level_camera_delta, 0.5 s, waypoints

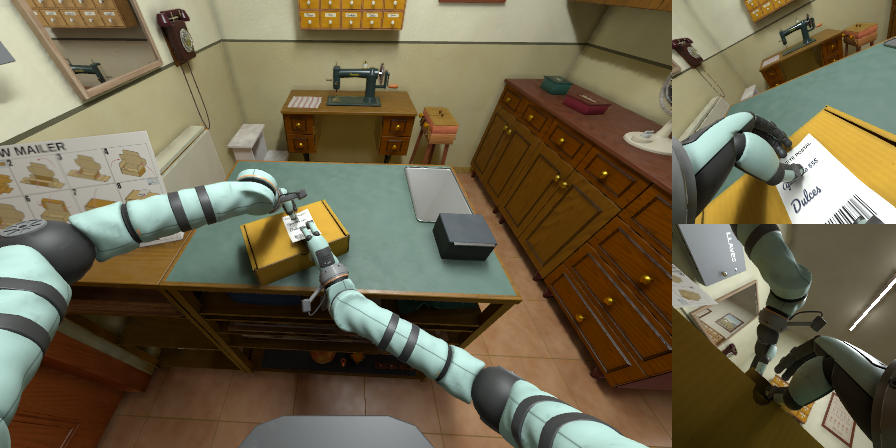R -72 442 398, -41 34 85, -15 -94 30, 19, tips 14 22 104, 18 54 105, 3 54 105. L -114 453 485, 33 94 10, 28 0 -96, 22, tips 13 -20 105, 18 -59 105, 4 -51 103. Base. Head 0 40. Camera 542, 0 71 70, 100 0 0

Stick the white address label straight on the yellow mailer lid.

R511491482501500501511t498493500i500504500m501504500 L499503501499500500509t500500500i500500501m498480505 B500500500 E501500
